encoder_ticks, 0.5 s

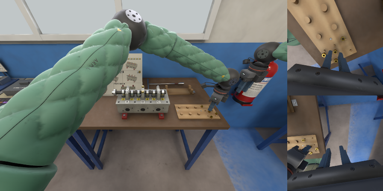R joints -23 115 13 110 108 -71 17, 652 -563 152, 0 0 -100, 14 -99 0, 28. L joints 110 -17 -115 81 -64 64 135, 615 -411 48, 0 0 -100, 73 -68 0, 21. Torso joints 562. Base. Head 0 39. Camera 146 -9 532, 77 0 -64, 0 -100 -1
1783,3358,2200,3304,3274,1236,2246,28,3294,1852,736,2964,1315,2776,3583,21,562,0,0,2048,2048,2492

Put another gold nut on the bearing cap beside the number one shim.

1784,3358,2199,3305,3273,1236,2247,28,3265,1852,734,2960,1283,2775,3594,21,563,0,0,2048,2048,2492
